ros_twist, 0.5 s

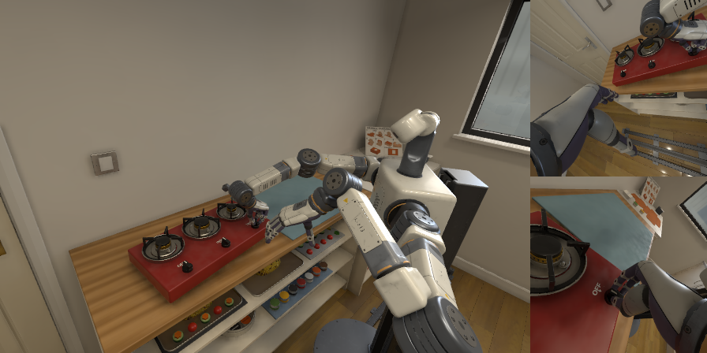R 579 -16 99, -1 -3 -100, -45 -89 4, 7, tips 14 35 123, 24 57 125, 1 57 124, -10 43 56, -22 42 51. L 400 300 291, 0 0 -100, -100 0 0, 96, tips 15 12 123, 21 -106 124, 4 -106 125, -13 -107 122, -28 -104 102. Base. Camera 367 896 754, 18 -89 -42, -97 -22 6

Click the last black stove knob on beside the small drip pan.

right_twist: {linear: {x: 0.000, y: 0.000, z: 0.012}, angular: {x: 0.00, y: 0.00, z: 0.00}}
right_gripper: {position: 0.000}
right_thumb: {thumb_x: -0.004, thumb_y: -0.021, thumb_z: 0.015}
right_index: {index_x: 0.002, index_y: 0.011, index_z: 0.006}
right_middle: {middle_x: 0.000, middle_y: 0.011, middle_z: 0.005}
right_ring: {ring_x: 0.000, ring_y: 0.000, ring_z: 0.000}
right_little: {little_x: 0.000, little_y: 0.000, little_z: 0.000}
left_twist: {linear: {x: 0.000, y: 0.000, z: 0.000}, angular: {x: 0.00, y: 0.00, z: 0.00}}
left_gripper: {position: 0.096}
left_thumb: {thumb_x: 0.000, thumb_y: 0.000, thumb_z: 0.000}
left_index: {index_x: 0.000, index_y: 0.000, index_z: 0.000}
left_middle: {middle_x: 0.000, middle_y: 0.000, middle_z: 0.000}
left_ring: {ring_x: 0.000, ring_y: 0.000, ring_z: 0.000}
left_little: {little_x: 0.000, little_y: 0.000, little_z: 0.000}
cmd_vel: {linear: {x: 0.000, y: 0.000}, angular: {z: 0.000}}
